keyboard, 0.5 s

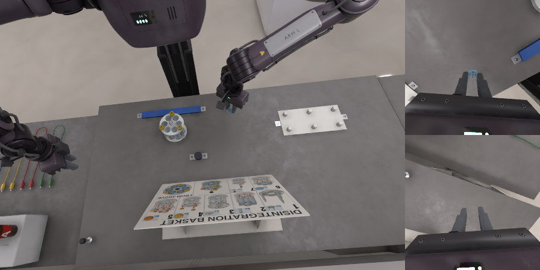R -501 632 185, 0 100 0, -48 0 88, 25. L 54 721 424, -1 100 -1, -81 0 59, 20. Base. Camera 790, -8 92 39, 100 9 0

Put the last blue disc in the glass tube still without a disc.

R> a1 f1 L> a115 r37 s40 e12 x3
